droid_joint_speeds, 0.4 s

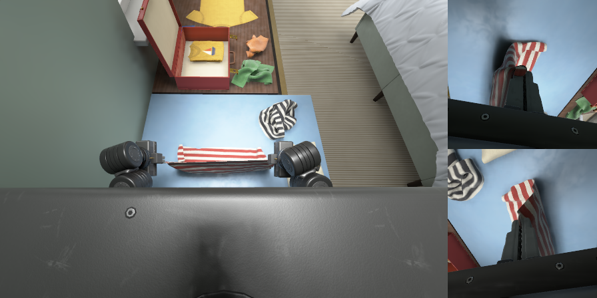R joints -16 -5 -4 135 -23 -100 -65, 345 -183 987, 34 5 -94, -94 2 -33, 2. L joints -14 6 -14 135 32 -100 -105, 348 231 986, 33 -14 -93, 94 4 33, 2. Torso joints 945. Base. Head 0 66. Camera 109 0 1618, 41 0 -91, 0 -100 0

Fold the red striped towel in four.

[-0.01, 0.00, 0.00, 0.00, 0.01, 0.00, -0.03, 1.00, -0.02, 0.00, 0.00, 0.00, 0.00, 0.02, -0.01, 1.00, 0.000, 0.000, 0.000, 0.000, 0.00, 0.00]
